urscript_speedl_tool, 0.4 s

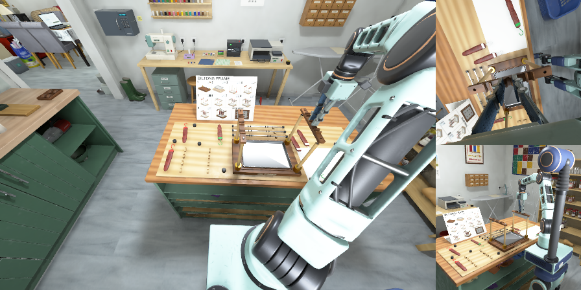R 422 409 494, 0 100 -1, -4 -1 -100, 21. Base. Camera 716, 0 76 65, 100 0 0

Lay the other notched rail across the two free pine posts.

speedl(in_tool([0.000, 0.000, 0.024, 0.00, 0.00, 0.00]), a=5)
rq_move(255)
set_base([0.000, 0.000, 0.000])
